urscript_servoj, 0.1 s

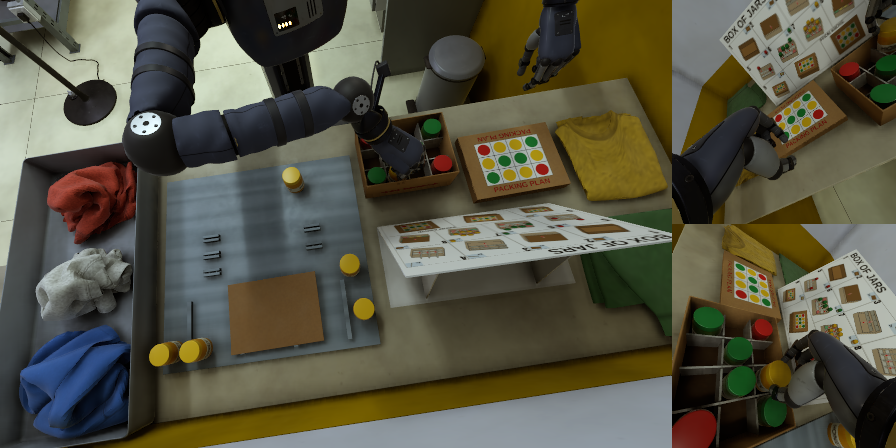R joints 98 22 -101 109 61 -56 60, 503 53 100, 3 2 -100, 78 62 4, 24, tips 15 19 124, 15 71 125, 6 45 63, -10 43 56, -22 42 51. L joints 73 88 -64 116 87 -62 10, 473 378 153, 0 0 -100, -94 33 0, 13, tips 15 -27 124, 15 -66 125, 7 -44 74, -10 -40 66, -22 -39 59. Torso joints 579. Base. Camera 729 -193 733, -27 8 -96, 47 88 -6
servoj([1.7129, 0.3880, -1.7558, 1.8966, 1.0690, -0.9839, 1.0443]) # right
rq_move(191) # right
set_thumb([0.015, 0.019, 0.124]) # right
set_index([0.015, 0.071, 0.125]) # right
set_middle([0.006, 0.045, 0.063]) # right
set_ring([-0.010, 0.043, 0.056]) # right
set_little([-0.022, 0.042, 0.051]) # right
servoj([1.2756, 1.5363, -1.1104, 2.0309, 1.5246, -1.0888, 0.1829]) # left
rq_move(221) # left
set_thumb([0.015, -0.027, 0.124]) # left
set_index([0.015, -0.066, 0.125]) # left
set_middle([0.007, -0.044, 0.074]) # left
set_ring([-0.010, -0.040, 0.066]) # left
set_little([-0.022, -0.039, 0.059]) # left
set_torso([0.579])
set_base([0.000, 0.000, 0.0000])

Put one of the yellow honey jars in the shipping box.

servoj([1.6881, 0.3828, -1.7872, 1.8935, 1.0191, -0.9587, 1.0712]) # right
rq_move(231) # right
set_thumb([0.016, 0.033, 0.122]) # right
set_index([0.017, 0.058, 0.122]) # right
set_middle([0.006, 0.044, 0.063]) # right
set_ring([-0.010, 0.044, 0.056]) # right
set_little([-0.021, 0.041, 0.052]) # right
set_ring([-0.010, -0.041, 0.065]) # left
set_base([0.000, 0.000, 0.0004])
